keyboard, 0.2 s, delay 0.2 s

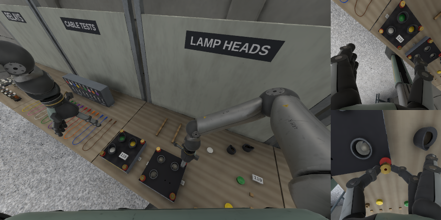R 124 703 240, 0 100 0, 55 0 84, 20, tips 0 -20 144, 23 89 140, 0 17 146, -23 84 143. L -384 412 286, 0 100 -1, 98 0 18, 126, tips 0 76 145, 23 -74 147, 0 -74 147, -23 -74 147. Base. Camera 802, 0 73 69, 100 0 0

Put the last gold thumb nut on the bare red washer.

R> f4 s1 x15
